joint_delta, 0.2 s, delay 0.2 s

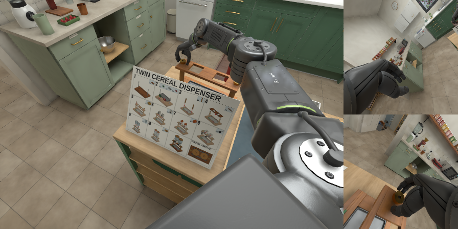R joints 81 45 -89 33 114 -51 -39, 671 -461 181, 0 0 -100, 96 28 0, 40, tips 12 13 104, 20 66 106, 5 66 105, -8 33 56, -18 33 50. L joints 115 73 -93 96 102 -51 -9, 572 330 455, 36 -11 -93, -79 50 -36, 16, tips 13 -25 105, 20 -53 105, 5 -54 106, -8 -34 55, -18 -33 50. Torso joints 855. Base. Head -33 52. Camera 118 -40 638, 52 -33 -79, -54 -84 0

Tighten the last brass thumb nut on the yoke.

R500499500500500500500489t500505500i500494499m500495500r500500500l500500500 L500500500500500500500501t500500500i500500500m500500500r500500500l500500500 B500500500
